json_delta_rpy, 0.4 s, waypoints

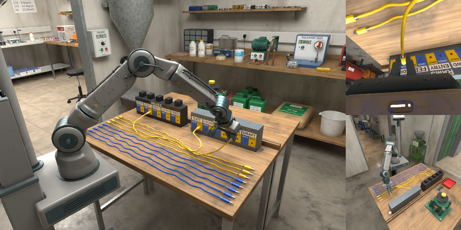R 658 -324 103, 50 2 -87, -1 100 2, 12. Base. Camera -186 -860 664, 61 68 -41, 73 -68 -4

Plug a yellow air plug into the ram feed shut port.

{"arm": {"position": {"x": 35.6, "y": 20.8, "z": -45.8}, "rotation": {"roll": -0.1, "pitch": 0.1, "yaw": 7.7}, "grip": 0.00}, "base": {"forward": -0.1, "left": 0.0, "turn_left": 0.0}}
